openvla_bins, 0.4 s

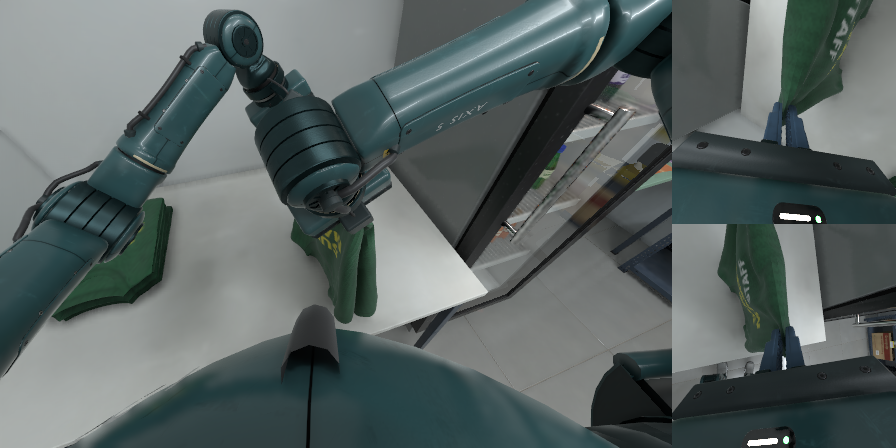R 26 -22 383, 22 13 97, 82 -56 -11, 7. L -58 -166 512, 39 40 83, -82 56 11, 7. Base. Head -4 48. Camera 1423, 0 -67 -74

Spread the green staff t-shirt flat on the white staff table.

127 114 117 131 132 120 13 124 115 116 131 133 120 15 128 128 128 128 128
